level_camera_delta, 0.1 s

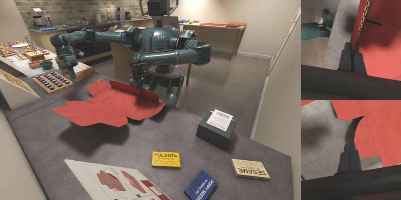R -414 330 656, 25 89 -39, 79 -42 -44, 0. L -66 422 697, 3 96 27, -48 25 -84, 3. Base. Camera 480, -1 58 82, 100 1 0

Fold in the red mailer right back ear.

R500500500 L495504490520499489499 B500500500
